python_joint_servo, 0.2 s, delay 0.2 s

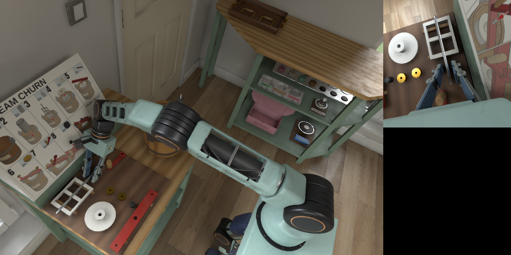R joints -10 72 -23 63 57 62 56, 660 100 833, 0 44 -90, 100 1 0, 28. Torso joints 428. Base. Camera 239 382 1749, 19 -59 -78, -86 -48 16
arm.servo_j([-0.171, 1.257, -0.402, 1.095, 0.997, 1.078, 0.980])
arm.gripper.move(0.028)
torso.move(0.428)
base.move(0.000, 0.000, 0.000)

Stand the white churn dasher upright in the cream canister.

arm.servo_j([-0.170, 1.260, -0.400, 1.095, 0.998, 1.075, 0.978])
arm.gripper.move(0.000)
